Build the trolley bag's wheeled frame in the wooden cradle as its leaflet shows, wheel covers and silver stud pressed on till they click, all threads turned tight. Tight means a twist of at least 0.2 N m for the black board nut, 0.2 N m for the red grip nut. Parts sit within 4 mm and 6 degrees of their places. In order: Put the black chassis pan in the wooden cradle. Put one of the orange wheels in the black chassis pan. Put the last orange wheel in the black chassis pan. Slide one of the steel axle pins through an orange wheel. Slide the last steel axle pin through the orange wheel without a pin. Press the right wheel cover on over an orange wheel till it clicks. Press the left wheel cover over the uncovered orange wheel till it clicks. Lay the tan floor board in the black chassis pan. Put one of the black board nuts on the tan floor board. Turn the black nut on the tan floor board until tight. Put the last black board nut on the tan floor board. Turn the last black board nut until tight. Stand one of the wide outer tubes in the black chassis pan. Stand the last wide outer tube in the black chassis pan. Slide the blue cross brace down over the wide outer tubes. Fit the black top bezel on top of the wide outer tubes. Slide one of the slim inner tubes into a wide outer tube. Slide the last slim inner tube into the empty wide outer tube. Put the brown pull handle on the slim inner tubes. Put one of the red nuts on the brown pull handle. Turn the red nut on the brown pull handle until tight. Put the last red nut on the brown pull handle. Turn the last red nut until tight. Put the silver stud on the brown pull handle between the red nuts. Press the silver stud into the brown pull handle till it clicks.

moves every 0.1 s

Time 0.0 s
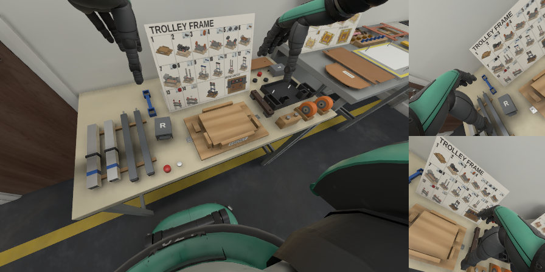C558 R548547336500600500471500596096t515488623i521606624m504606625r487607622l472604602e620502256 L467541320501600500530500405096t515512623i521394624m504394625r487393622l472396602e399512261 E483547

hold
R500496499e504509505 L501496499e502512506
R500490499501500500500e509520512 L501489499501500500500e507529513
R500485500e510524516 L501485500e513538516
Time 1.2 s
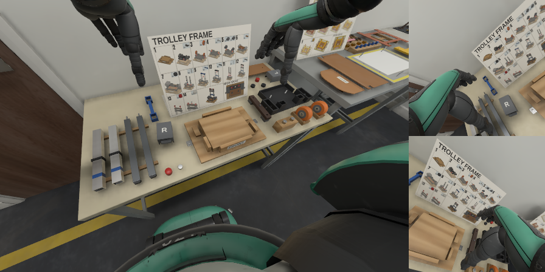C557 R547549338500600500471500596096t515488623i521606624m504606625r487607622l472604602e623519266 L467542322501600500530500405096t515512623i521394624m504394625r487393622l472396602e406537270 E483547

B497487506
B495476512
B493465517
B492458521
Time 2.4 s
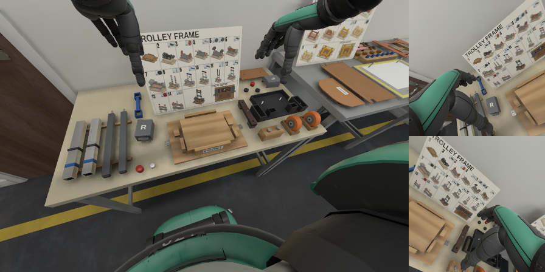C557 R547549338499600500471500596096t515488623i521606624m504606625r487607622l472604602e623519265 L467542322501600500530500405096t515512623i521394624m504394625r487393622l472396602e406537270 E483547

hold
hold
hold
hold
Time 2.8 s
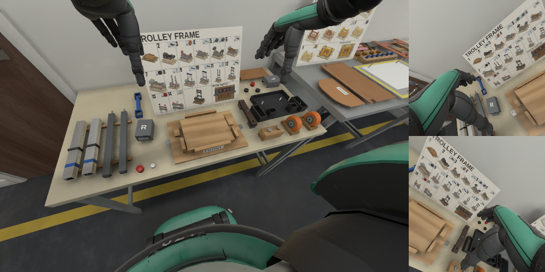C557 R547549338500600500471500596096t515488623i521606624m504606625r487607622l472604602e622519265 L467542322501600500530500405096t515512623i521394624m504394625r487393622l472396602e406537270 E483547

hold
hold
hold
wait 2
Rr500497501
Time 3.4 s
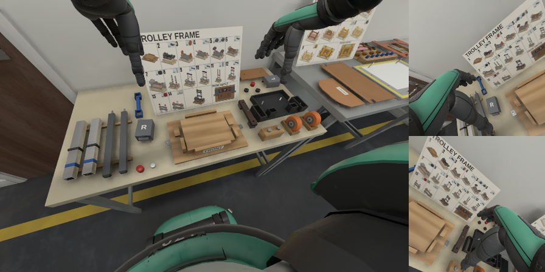C557 R547549338500600500471500596096t515488623i521606624m504606625r487607622l472604602e623519265 L467542322501600500530500405096t515512623i521394624m504394625r487393622l472396602e406537270 E483547

Ri501500500m501500500r500476499l501488505
Ri502500500m502500500r501442481l505457504
Ri502500500r502441455l507438480
Rr503465451l505452456
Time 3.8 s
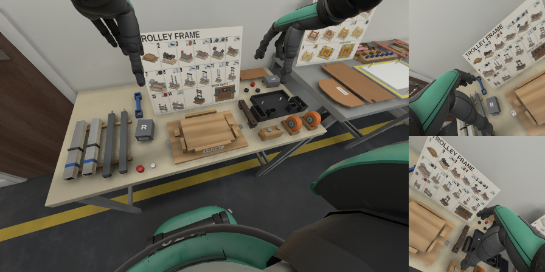C557 R547549338500600500471500596096t515488623i523605624m506606625r489542589l478546594e623519265 L467542322501600500530500405096t515512623i521394624m504394625r487393622l472396602e406537270 E483547

Rl502481460
Rl501499477
Rl501500495
R503502501500501500500t500504501i500493501m500496500r500500496l500500496 L497500499500501499500
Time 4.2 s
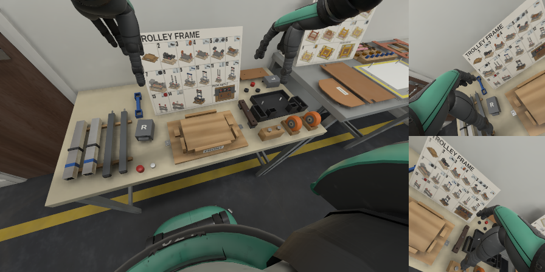C557 R547549338500600500471500596096t515488623i523605624m506606625r490540570l479538562e623519265 L467542322501600500530500405096t515512623i521394624m504394625r487393622l472396602e406537270 E483547

R511510503500505502500t500509501i500488501m500491500 L487500495501502495500e482502486
R521518505501508504500t500511501i501486501m500488500l500501498 L476500490501504492500
R531526506501513506500t500513500i501488500m500488500 L464499485502505487500
R539532507502516507500t500512500i500489500m500488500 L457499482502507484500
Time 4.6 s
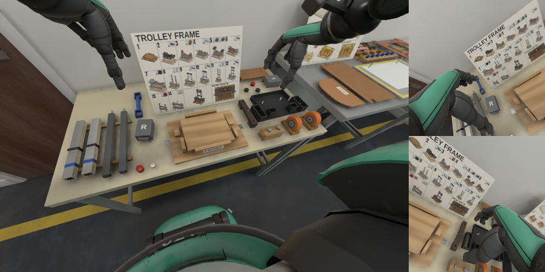C557 R557557340494600502484498599072t515503624i524588626m506592625r490540567l479539560e623511255 L457542318514599502524499403096t515512623i521394624m504394625r487393622l472396602e396540261 E483547

R543536509502517507500t500512500i500489500m500488500 L452500481502507483500
R544537510502517507500t500506500i500496500m500489500 L451501481502508483500
R544537511501518508500t500505500i500496500m500495500 L449501482502508484500
R543537510501518508500t500504500m500496500 L447502482503508487500
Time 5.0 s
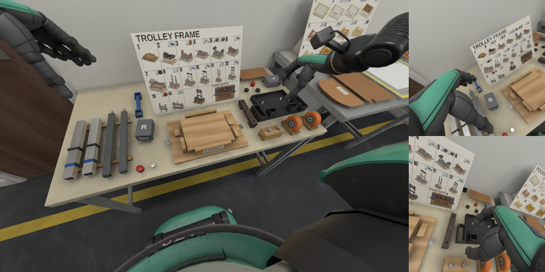C557 R574572345484599506509495600053t515512624i524580626m506580625r490540567l479539560e623505246 L437542311536593503513498401096t515512623i521394624m504394625r487393622l472396602e382548235 E483547

R543537510502518507500t500504500 L446502483505508493500
R543537510502517506500t500504500i500497500m500497500r500501499 L447503484507508499500e489485436
R542537510502518506500t500501500i500499500m501500500 L450503486508507507500
R539535511501518506500 L454504489509505512500
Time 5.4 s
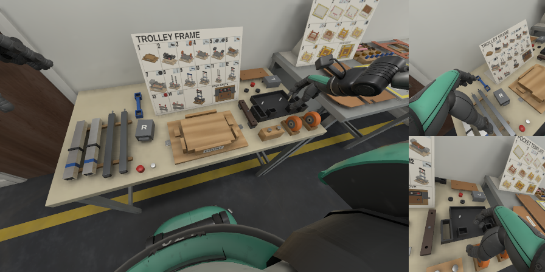C557 R591587349478597513533495594048t515515624i524577626m506578625r490541566l479539560e623507246 L417544305534594509502509400096t515512623i521394624m504394625r487393622l472396602e376544209 E483547

R528529510500517505500i500501500 L463504492508504513500e500477460
R516520510500514503500 L472503494506503512500e502499480
R508515509499513501500 L476503495505503511500e503523495
R501512510497514500500 L472503494507503512500e506534499
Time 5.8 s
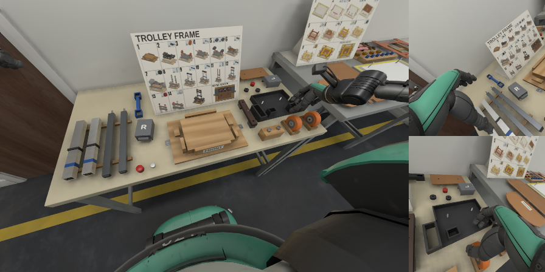C557 R598595352476596517551498586049t515515624i524578626m507579625r490541566l479539560e625513250 L404544303519597517495518402096t515512623i521394624m504394625r487393622l472396602e377542199 E483547

R491511512495517499500 L467504493508503513500e509539499
R482507514494518497500 L469504492507503513500
R475504514493518496500 L475503494505502511500
R471502514493518496500 L485502497503502507500
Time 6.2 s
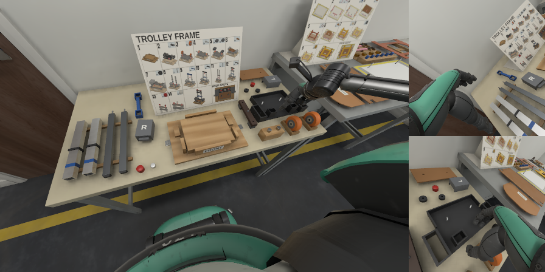C557 R590599358483598513571503571049t515515624i524578626m507579625r490541566l479539560e625524261 L392546300504597525488526404096t515512623i521394624m504394625r487393622l472396602e380555198 E483547

R470501514492518496500
R471501514492518496500 L499500500
R471501514492518496500
R471502513492518496500
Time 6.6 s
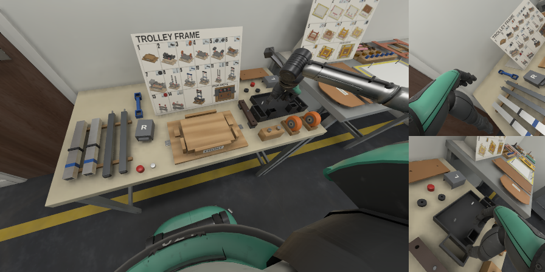C557 R579600363490599506586506550049t515515624i524578626m507579625r490541566l479539560e618540278 L392546300503597526487526404096t515512623i521394624m504394625r487393622l472396602e381557198 E483547

R471502513492517497500
R475502511494514497500
R481501509495511497500
R489500505497507498500
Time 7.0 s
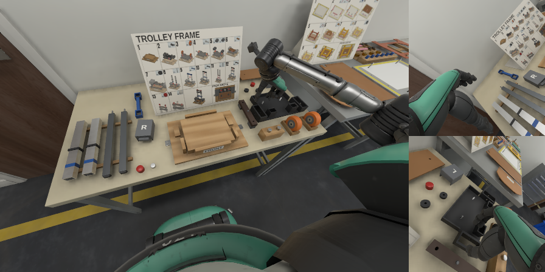C557 R570600366495600498594506533049t515515624i524578626m507579625r490541566l479539560e605551292 L392546300503597526487526404096t515512623i521394624m504394625r487393622l472396602e381556198 E483547

R495500502
hold
hold
hold
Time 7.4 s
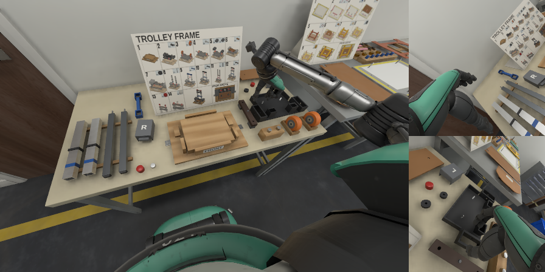C557 R569601366495600498595506531049t515515624i524578626m507579625r490541566l479539560e603552294 L392546300503597526487526404096t515512623i521394624m504394625r487393622l472396602e380556198 E483547

R501510499
R502520498499500500500
R504527498e501504498
R503526498e501503498
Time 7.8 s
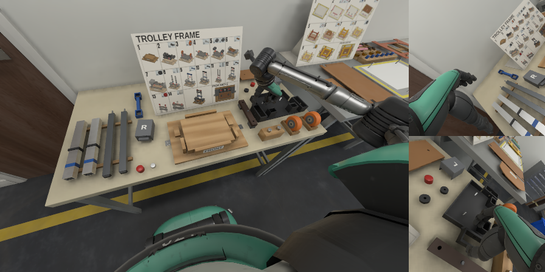C557 R570608366495600497595506531049t515515624i524578626m507579625r490541566l479539560e603553293 L392546300503597526487526404096t515512623i521394624m504394625r487393622l472396602e381556198 E483547

R502522499
R501516499
R500514499
R500512499
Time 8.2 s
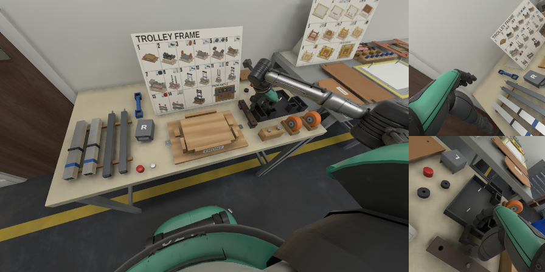C557 R570615365495600497595506531049t515515624i524578626m507579625r490541566l479539560e603555293 L392546300503597526487526404096t515512623i521394624m504394625r487393622l472396602e381556198 E483547

R500508500
R500503500
hold
Rt500503500i500497500m500497500
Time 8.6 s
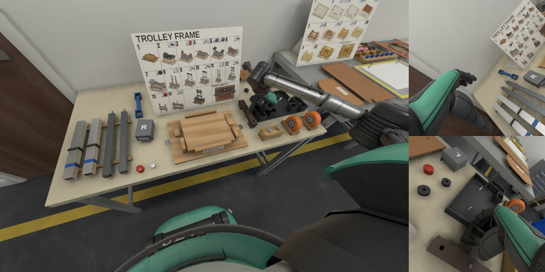C557 R570617365495600497595506531049t515515624i524578626m507579625r490541566l479539560e603555293 L392546300503597526487526404096t515512623i521394624m504394625r487393622l472396602e381556198 E483547

Rt500509500i500491500m500491500
Rt500502500i500498500m500497500
Rt500510499i499496499m499497499r500500499l500500499
Rt502522494i499491497m499492496r500500497l500500497
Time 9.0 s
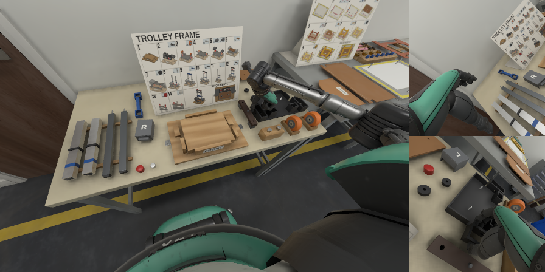C557 R570617365495600497595506531036t515522624i523572625m506573625r490541565l479539559e603555293 L392546300503597526487526404096t515512623i521394624m504394625r487393622l472396602e381556198 E483547

Rt503538486i498480494m499482493l501500497
Rt504537485i498480494m500482493r500500497
Ri498479495m500482494r500500497l501501498
Rt504536485i498479494m499482494l500500498
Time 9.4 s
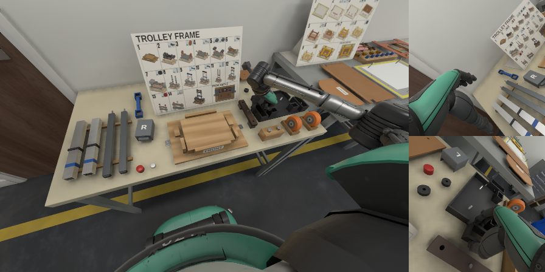C557 R570617365495600497595506531032t516524624i523571625m507571624r490541561l479540556e603555293 L392546300503597526487526404096t515512623i521394624m504394625r487393622l472396602e381556198 E483547

Rr500500497l500500498
R500498500t503534486i498480494m499483494l500500498
R500494500t503532488i498482495m500484495r500501497l500501498
R500488500t503530489i498483495m500485495l500501498
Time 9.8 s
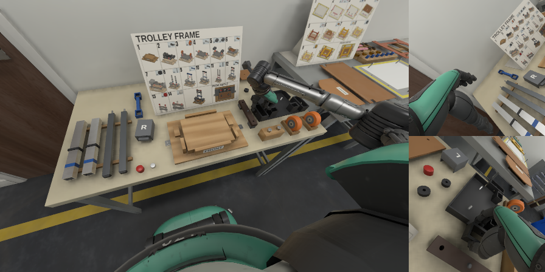C557 R570616365495600497595506531032t516524624i523571625m507571625r491541558l479540553e603555293 L392546300503597526487526404096t515512623i521394624m504394625r487393622l472396602e380556198 E483547

R500485500t502528490l500501498
R500484499t502527491i499484496m499486495r499501498
R500483499t502526491l500501499
R500483500t502526492r499501499
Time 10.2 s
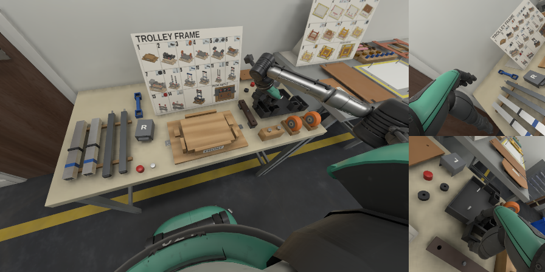C557 R570610365494600497595507531032t515525623i524572626m506572625r490542556l478541551e603554293 L392546300503597526487526404096t515512623i521394624m504394625r487393622l472396602e380556198 E483547

R501482500
R501481500
R500479499500500498500
R499479499
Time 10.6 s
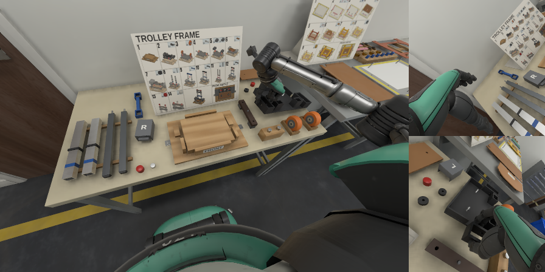C557 R570603365494600496595507531032t515525623i524572626m506573626r490542556l478542551e604552293 L392546300503597526487526404096t515512623i521394624m504394625r487393622l472396602e380556198 E483547

R500485500501500498500t503527491i498482494m499483493r500501500
R500493500
Rt504528491i497481495
Rt504529490i497481495m499482493
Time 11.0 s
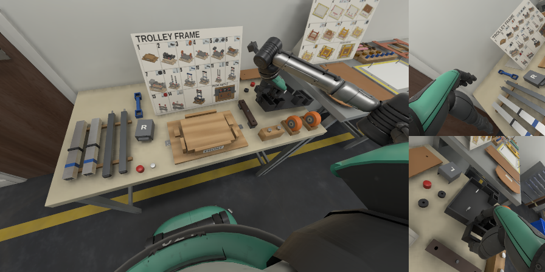C557 R570600365494600497595506531032t515525623i523572626m506572626r490543556l478542551e604551293 L392546300503597526487526404096t515512623i521394624m504394625r487393622l472396602e380556198 E483547

Rt504530490
R498490499502499499500i498480494
R495475499506496500500t503529490
R491459499510493502500
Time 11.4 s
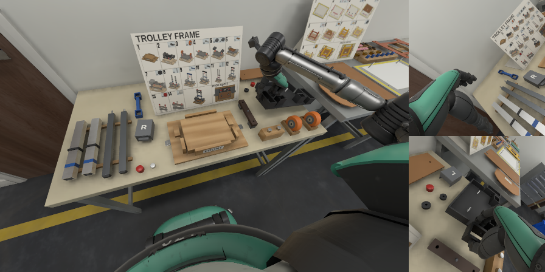C557 R569595365493600501594506535032t515525623i523572626m505572626r490543556l478542551e605550292 L392546300503597526487526404096t515512623i521394624m504394625r487393622l472396602e380556198 E483547

R488448498512490503500e513481492
R487446496512488503500
R488448494512485502500
R490457492510483502500
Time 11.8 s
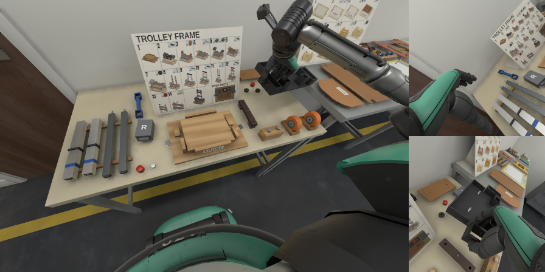C557 R564574365486598516585504552032t516525623i522572626m505572626r490543556l478542551e611543288 L392546300503597526487526404096t515512623i521394624m504394625r487393622l472396602e381556198 E483547

R493465490507481501500t502528491
R497474489505480499500
R499479488504480498500
R499482488503480498500
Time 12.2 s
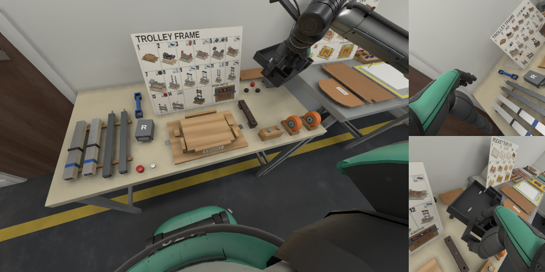C557 R562564361481597517568500573032t517525624i522572626m505571626r490543556l478542551e617536280 L392546300503597526487526404096t515512623i521394624m504394625r487393622l472396602e380556198 E483547

R499483488503479498500t500528491i499481494m501484493
R499482488503479498500
R499482487504480499500
R499482487504480499500
